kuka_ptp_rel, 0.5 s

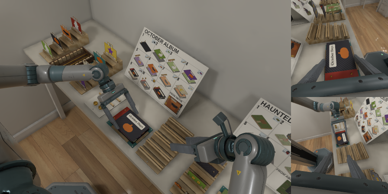R joints 38 55 -17 109 -75 98 -27, 517 -300 261, -3 64 -76, 93 -26 -26, 60. L joints 37 31 -51 103 -105 68 -41, 541 11 42, 0 -68 -73, -100 1 0, 113. Torso joints 760. Base. Camera 170 -423 922, 47 41 -78, 70 -71 5

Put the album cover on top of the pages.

L: PTP_REL {A1 0.07, A2 -0.13, A3 -0.05, A4 -0.18, A5 -0.05, A6 0.05, A7 0.03}
L: GRIP(125.3)
